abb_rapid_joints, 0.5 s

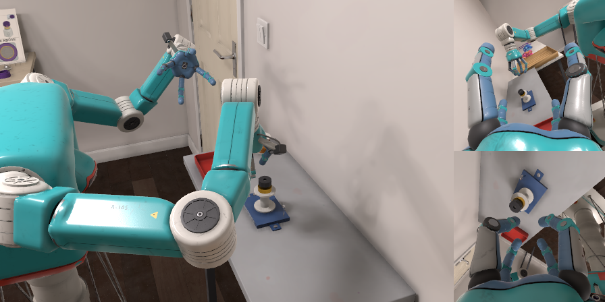R joints 78 50 -47 98 -91 91 76, 507 -140 188, 19 30 -94, -96 24 -12, 44, tips 0 -29 123, 28 0 122, 0 28 122, -28 0 122. L joints 48 31 4 97 -61 87 -111, 441 149 309, -17 -98 -7, -95 14 30, 126, tips 0 73 123, 73 0 123, 0 -73 123, -73 0 123. Torso joints 411. Base. Camera 211 -918 711, 26 82 -51, 95 -32 -4
T_ROB_R: MoveAbsJ [78.1,49.6,-46.5,98.1,-91.1,91.0,76.0], vmax, fine, tool0;
T_ROB_R: g_MoveTo 43.7;
T_ROB_R: Set_thumb [0.0,-28.9,123.0];
T_ROB_R: Set_index [28.2,0.0,122.4];
T_ROB_R: Set_middle [0.0,28.2,122.4];
T_ROB_R: Set_ring [-28.2,0.0,122.4];
T_ROB_L: MoveAbsJ [47.9,31.1,3.8,96.8,-60.8,86.9,-111.3], vmax, fine, tool0;
T_ROB_L: g_MoveTo 126.1;
T_ROB_L: Set_thumb [0.0,72.7,123.1];
T_ROB_L: Set_index [72.8,0.0,123.1];
T_ROB_L: Set_middle [0.0,-72.8,123.1];
T_ROB_L: Set_ring [-72.8,0.0,123.1];
Set_torso [411.1];
Set_base [0.0,0.0,0.0];

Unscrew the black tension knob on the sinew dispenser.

T_ROB_R: MoveAbsJ [89.7,28.2,-58.8,62.6,-93.9,101.1,107.4], vmax, fine, tool0;
T_ROB_R: g_MoveTo 45.6;
T_ROB_R: Set_thumb [0.0,-29.3,123.0];
T_ROB_R: Set_index [30.2,0.0,122.7];
T_ROB_R: Set_middle [0.0,30.2,122.7];
T_ROB_R: Set_ring [-30.2,0.0,122.7];
T_ROB_L: MoveAbsJ [48.0,31.0,3.7,96.9,-60.8,86.9,-111.2], vmax, fine, tool0;
Set_base [0.1,0.0,0.0];
